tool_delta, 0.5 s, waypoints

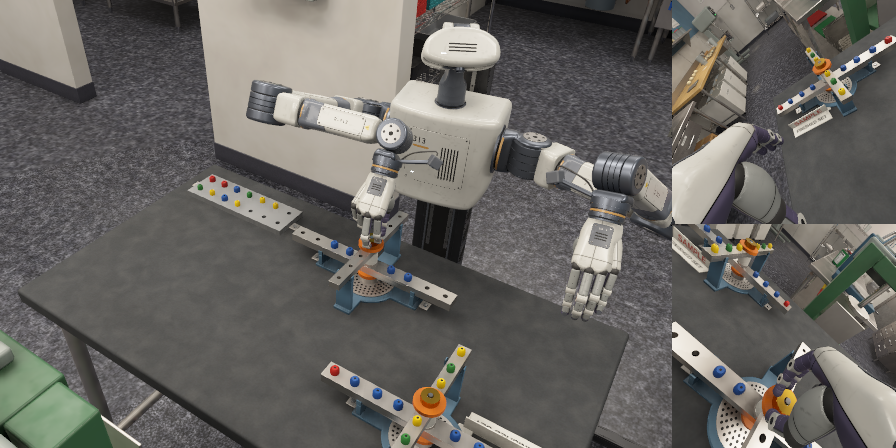R 104 836 1038, 0 100 0, -44 0 -90, 24, tips 19 27 123, 24 56 121, 8 76 126, -10 42 58, -22 41 52. L 445 760 796, 0 100 0, 41 0 91, 96, tips 15 12 123, 21 -106 124, 4 -106 125, -13 -107 122, -28 -104 102. Base. Camera 971, 1 61 79, 100 -2 0

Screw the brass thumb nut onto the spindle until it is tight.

R489504501500499411516t497493501i500519504m499498500r500499507l500498506 L504499499500499500500 B500500500
